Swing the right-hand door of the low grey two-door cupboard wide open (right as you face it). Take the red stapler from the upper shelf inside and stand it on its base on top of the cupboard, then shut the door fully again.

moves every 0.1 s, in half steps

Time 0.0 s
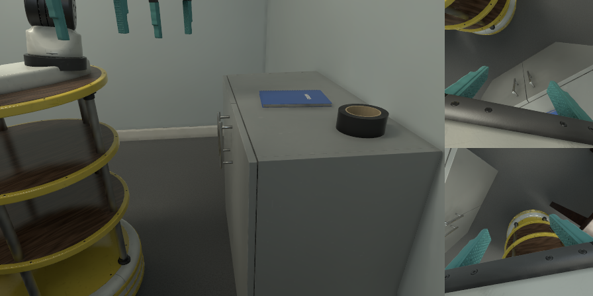C526 R439515407500600500434500425110e359413420 L462527507500600500566500575110e391410527

R498498501 L496498499
R499504504499498498500
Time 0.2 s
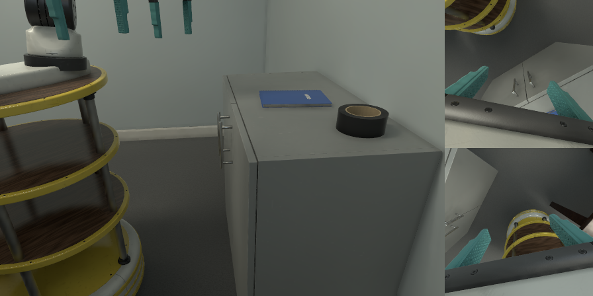C526 R440515408500600500434500425110e359413420 L462527507500600500566500575110e391410527

R504514513499494496493 L498498501
R514532527498488494500
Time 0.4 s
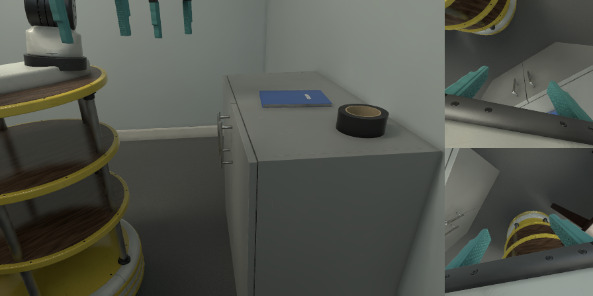C526 R441518409502600499436501423110e359413420 L462527507500600500566500575110e391410527

R525550543499482490487
R532562555499476488500
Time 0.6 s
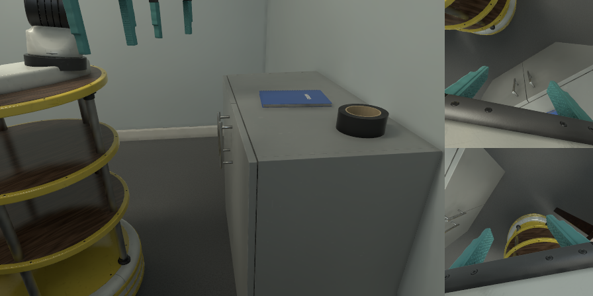C526 R444524415505600499442503418097e362414421 L462527507500600500566500575110e391410527

R535570563498472486491
R538574566498470484500
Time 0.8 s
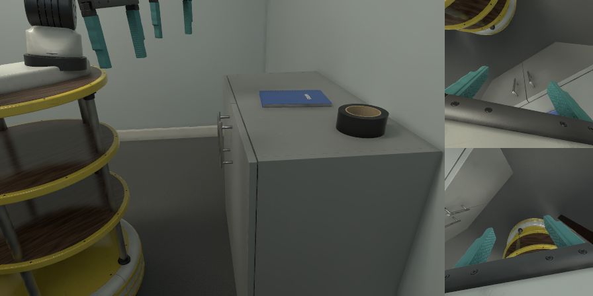C526 R448532422510599499452504412090e366416422 L462527507500600500566500575110e391410527

R538574568498470484494 L496498499
R538574568498470484500
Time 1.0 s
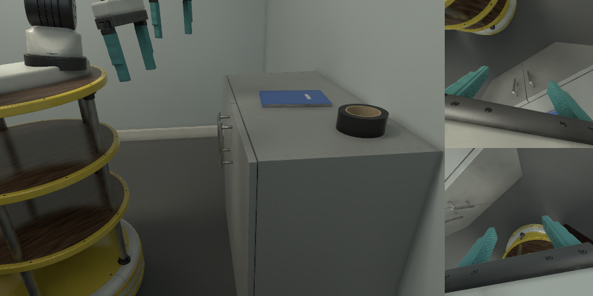C526 R453540429516599500463506407084e371418423 L462527507500600500566500575110e391410527

R538576568498470484494
R538576566498470484500
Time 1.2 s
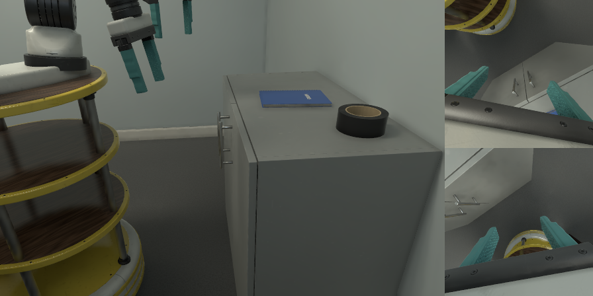C526 R458549437521598501474506404078e377421426 L462527507500600500566500575110e391410527

R538574566498470484494
R538574568498472484500
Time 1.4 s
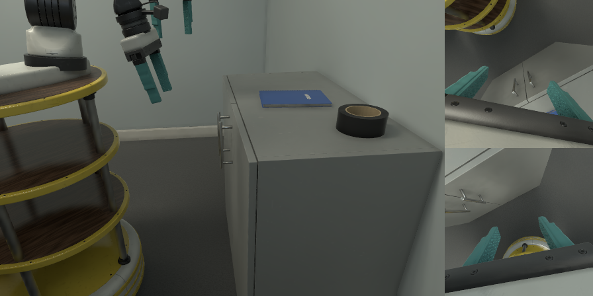C526 R462557444526596502485506401072e384425429 L462527507500600500566500575110e391410527

R538574568498472484494
R538574568497470482500
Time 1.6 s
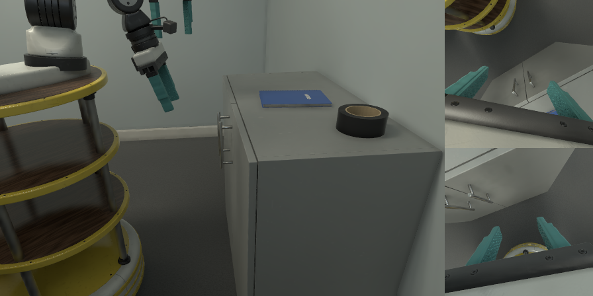C526 R466566451531595504496506400066e391430434 L462527507500600500566500575110e391410527

R538572568497470482494
R538572566498472484500
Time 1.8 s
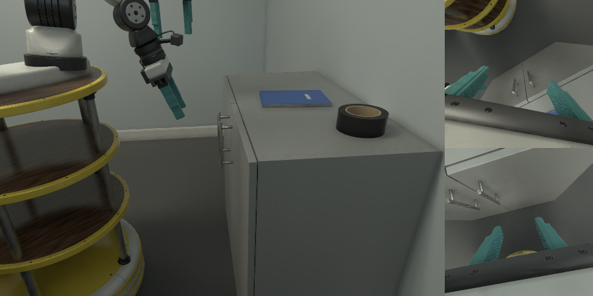C526 R471574459536593507508505400060e397436441 L462527507500600500566500575110e391410527

R540574566498472484494
R541572563498474486500
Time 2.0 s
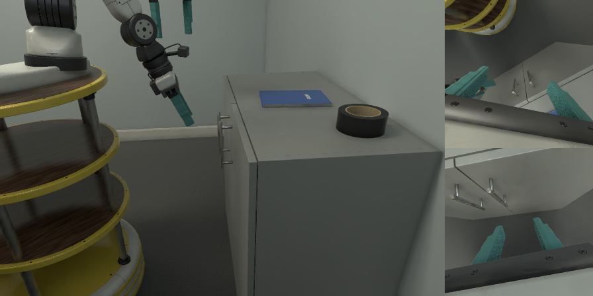C526 R475582466540591511519503402054e403443448 L462527507500600500566500575110e391410527

R541570557497476488495
R545570548497482488500
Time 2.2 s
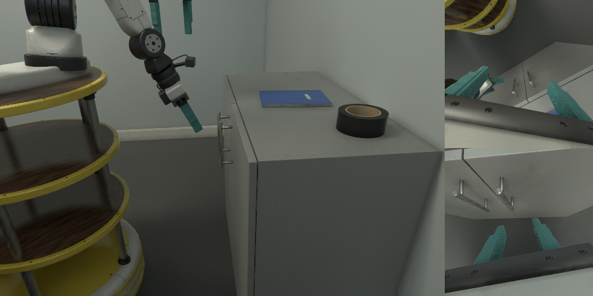C526 R480590472542590513527501404049e408450453 L462527507500600500566500575110e391410527

R549568540499488490495
R552564531500492494500
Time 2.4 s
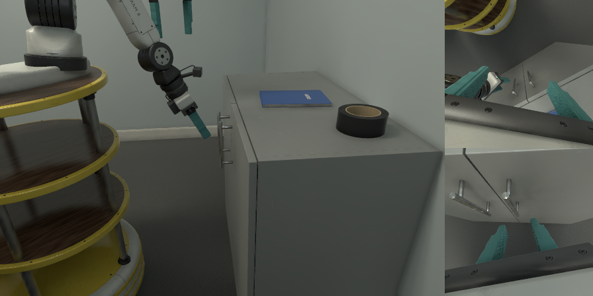C526 R484596476544589514530500405044e412459457 L462527507500600500566500575110e391410527

R554562520499498498493
R548554513
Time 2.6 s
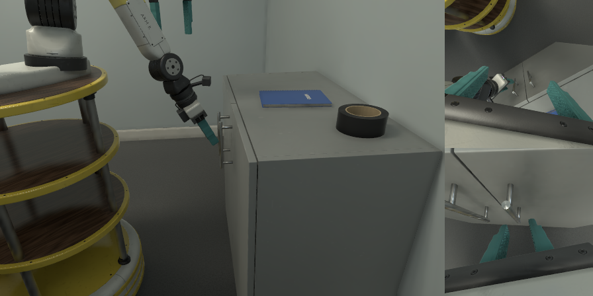C526 R492605479544589515532500405037e416468457 L462527507500600500566500575110e391410527

R537542512499500498495
R527532507
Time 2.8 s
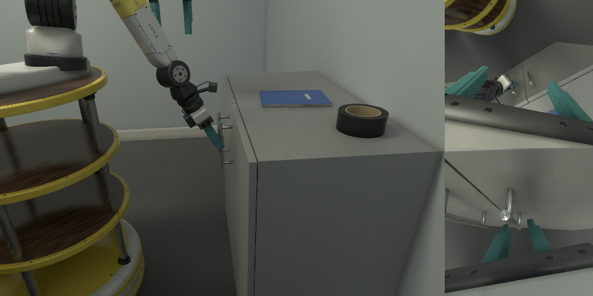C526 R495609480544588514532499405032e418474457 L462527507500600500566500575110e391410527

R520524505
R511514503
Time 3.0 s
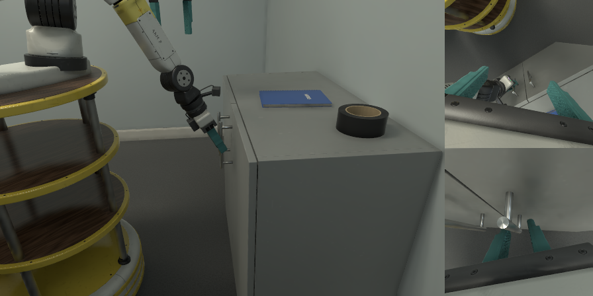C526 R498612480545588515532499405032e419478457 L462527507500600500566500575110e391410527

hold
hold
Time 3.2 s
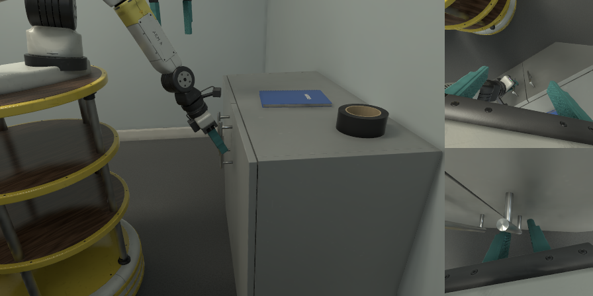C526 R498612481545588514532499405032e420479457 L462527507500600500566500575110e391410527

R499496498500500500467
hold
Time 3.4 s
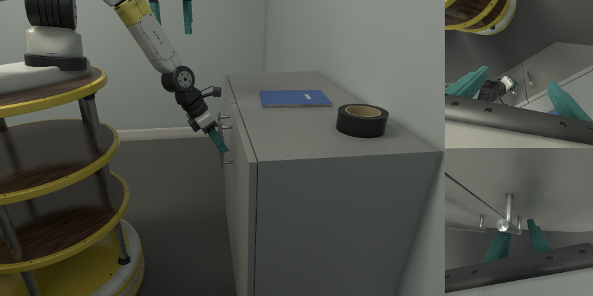C526 R498612480544588514532500405032e420479457 L462527507500600500566500575110e391410527

hold
R499498502
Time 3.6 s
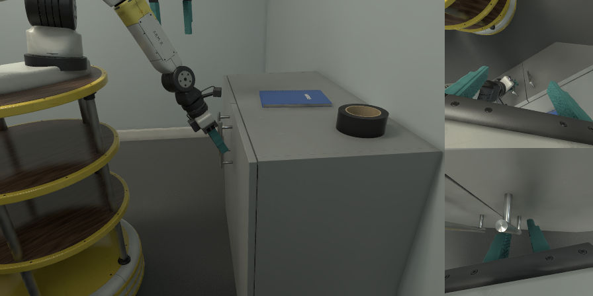C526 R498612481544588515532500405022e420479457 L462527507500600500566500575110e391410527

hold
hold
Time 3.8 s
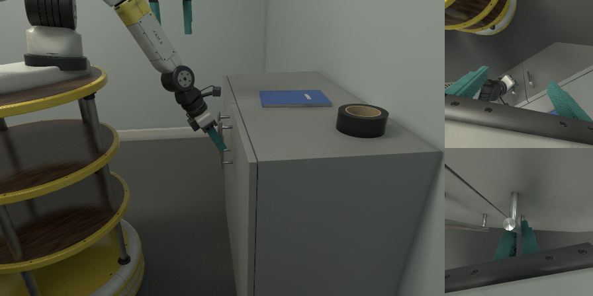C526 R497612482544588515532500405011e420479457 L462527507500600500566500575110e391410527

hold
hold
hold
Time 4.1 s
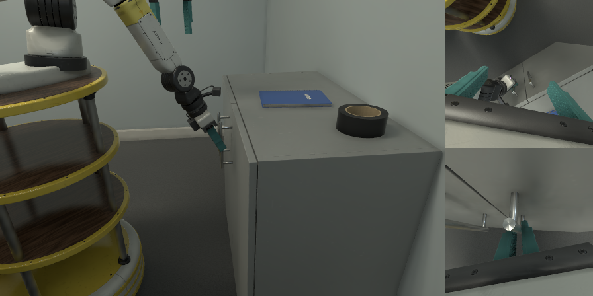C526 R497612482544588515532500405011e419479457 L462527507500600500566500575110e391410527

R496498487500500500500 L498502499500502500500
R485498485500496500500 L496508495498504501500
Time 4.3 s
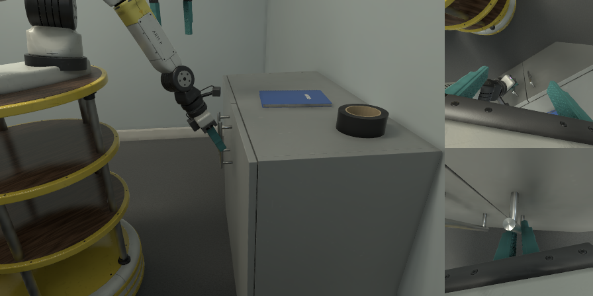C526 R497612482544588515533500406011e419479457 L463527507500600500567500574110e391410526

R461498480500488500500 L499518490498508501500
R434498473500482500500 L506530486500516500500
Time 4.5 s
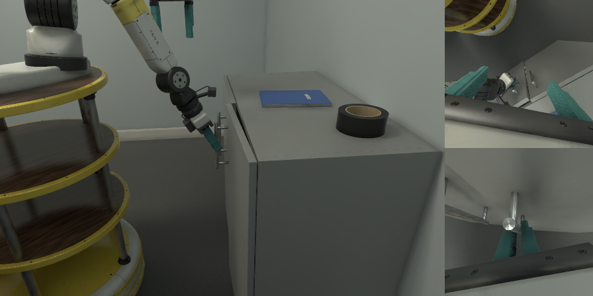C526 R492612481544588518539500408011e419477456 L463530506499600499570502572110e393410523

R415500464500476500500 L517538487502524493500
R402500457498470501500 L526540488504528486500
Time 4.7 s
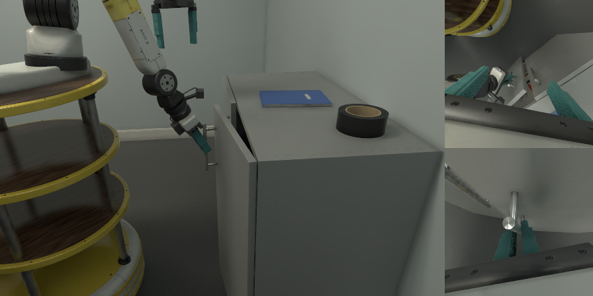C526 R482612478542588523548500412011e418473454 L466535504502600500577498564110e397408507

R398500450499468502500 L526546488504532486500
R401500445499468502500 L520554482503536489500
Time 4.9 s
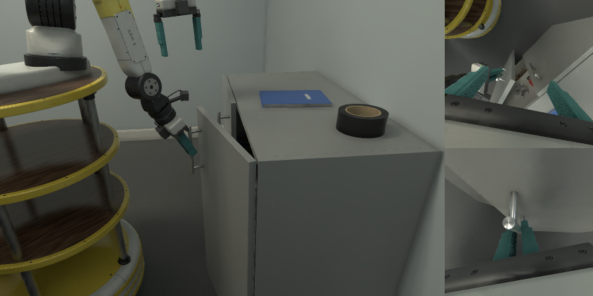C526 R471612473539588528559500419011e417469450 L469541503507600501584494554110e402409496

R406500440499466502500 L516558477503536489500
R407500435497466503500 L516554477503536489500
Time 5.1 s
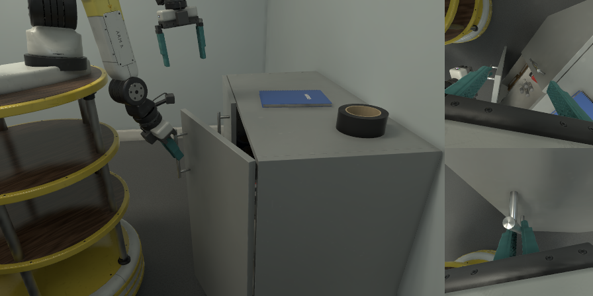C526 R460612467535588533569500428011e417467443 L471547500510599501590490542110e407410492

R412500432496466501500 L517550479503536489500
R415500429498466501500 L519550478504536486500
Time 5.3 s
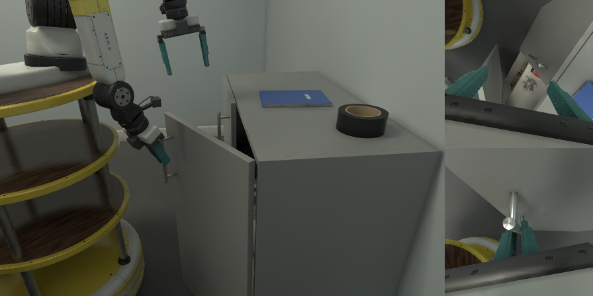C526 R451612460530588537578500437011e416466434 L473553498515599501594486529110e412412490

R420500425498466501500 L516550477504534486500
R423500420498466501500 L516548475505534488500
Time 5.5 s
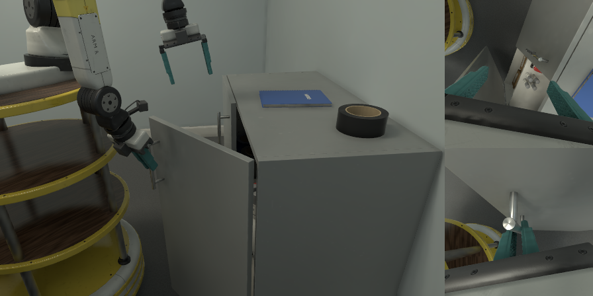C526 R443612451525588540585500448011e415465424 L475559495519598501597481517110e418415490

R426500417500466500500 L514548475507536488500
R430500414500464500500 L516548475507536488500
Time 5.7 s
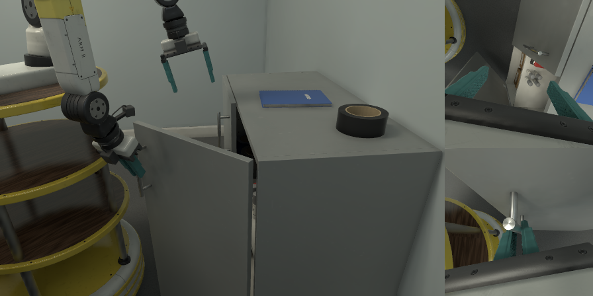C526 R436612441519588543591500459011e412465415 L477565492524597501597476503110e423417490

R435500412500464500500 L515546473509534487500
R439500411499464498500 L513546473509532487500
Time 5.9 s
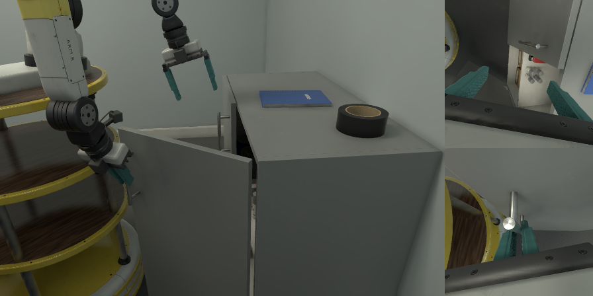C526 R431612431513588545596500472011e410465408 L479570489528596501595472489110e429421490

R444500406499464498500 L513544471510532485500
R448500405500462500500 L513542471510532485500
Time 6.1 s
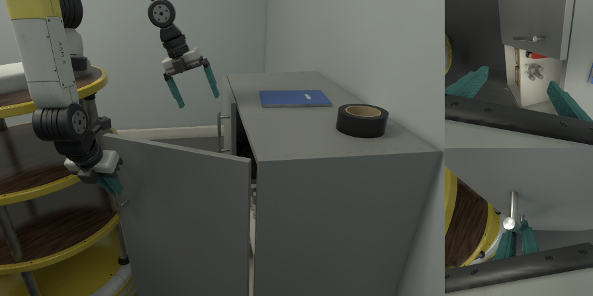C526 R426612420507588547599500484011e409466405 L481575486534594501592467477110e434424489

R457500402498454501500 L513542471513532486500
R467498399496446501500 L513542471515532485500
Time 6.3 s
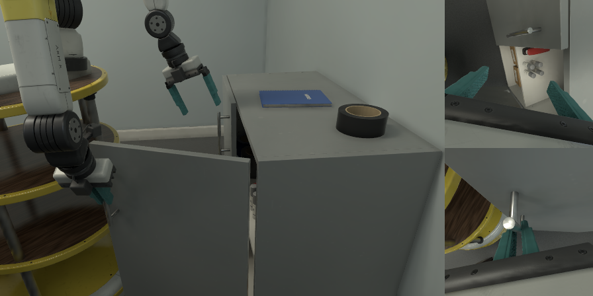C526 R424612409499588547600500502011e409468404 L483580483539592502586464464110e439429484

R480498393496442501500 L512540469515530485500
R494498391498442501500 L510540470515530485500
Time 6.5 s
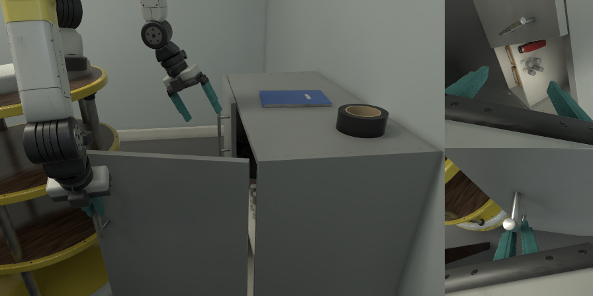C526 R423612398489589545597500523011e411472403 L484585480544590502580462453110e443434477

R510496391498448501500 L512540469516530483500
R524496393499456502500 L516540470516530483500
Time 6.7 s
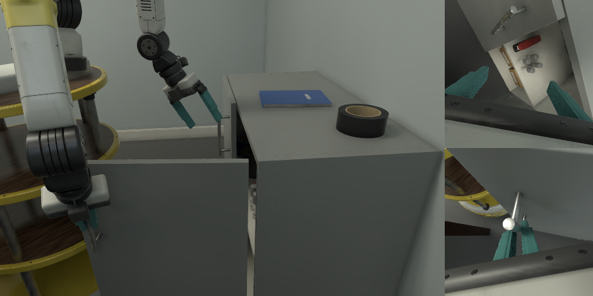C526 R423612386481589542591500541011e411477401 L485589476549587502571461441110e447441470

R532496401498466501500 L518538470516528483500
R540496414498472501500 L520538469518528482500
